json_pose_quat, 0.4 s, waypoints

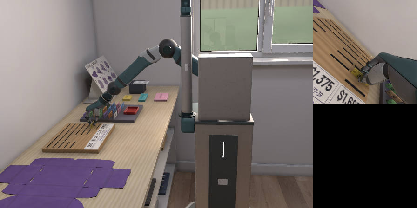R 36 698 42, 0 11 -99, -2 99 11, 0, tips 15 39 125, 24 54 126, 7 54 126. Base. Camera -1617 87 698, 94 14 -31, 14 -99 -4
{"arm": {"position": [0.036, 0.698, 0.042], "rotation": [0.001, -0.008, 0.999, 0.053], "gripper": 0.000, "thumb": [0.015, 0.039, 0.125], "index": [0.024, 0.054, 0.126], "middle": [0.007, 0.054, 0.126]}, "base": [0.000, 0.000, 0.000]}

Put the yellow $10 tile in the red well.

{"arm": {"position": [0.036, 0.699, 0.049], "thumb": [0.016, 0.048, 0.122], "index": [0.023, 0.051, 0.124], "middle": [0.006, 0.052, 0.124]}}
